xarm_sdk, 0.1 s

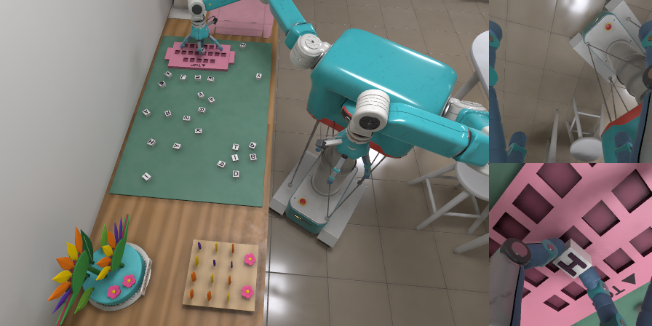R 86 -764 47, 1 0 -100, 85 53 1, 21, tips 0 -16 123, 90 0 113, 0 19 123, -90 0 113. L 417 34 271, 0 0 -100, 0 -100 0, 126, tips 0 73 123, 73 0 123, 0 -73 123, -73 0 123. Base. Camera 929 49 983, -42 -28 -86, -58 82 2
right.set_servo_cartesian([86.4, -763.8, 47.0, 179.5, 0.3, 121.7])
right.set_gripper_position(145)
right.move_thumb(0.0, -15.9, 123.5)
right.move_index(89.9, 0.0, 113.3)
right.move_middle(0.0, 19.0, 123.3)
right.move_ring(-90.0, 0.0, 113.2)
left.set_servo_cartesian([417.0, 33.7, 270.9, 180.0, 0.1, 0.0])
left.set_gripper_position(850)
left.move_thumb(0.0, 72.7, 123.1)
left.move_index(72.8, 0.0, 123.1)
left.move_middle(0.0, -72.8, 123.1)
left.move_ring(-72.8, 0.0, 123.1)
base.move(0.0, 0.0, 0.0)

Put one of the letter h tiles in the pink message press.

right.set_servo_cartesian([84.0, -761.8, 44.9, 179.6, 0.3, 121.7])
right.set_gripper_position(46)
right.move_thumb(0.0, -11.7, 121.7)
right.move_index(89.5, 0.0, 113.5)
right.move_middle(0.0, 13.2, 121.1)
right.move_ring(-89.7, 0.0, 113.4)
left.set_servo_cartesian([417.0, 33.7, 270.8, 180.0, 0.2, 0.0])
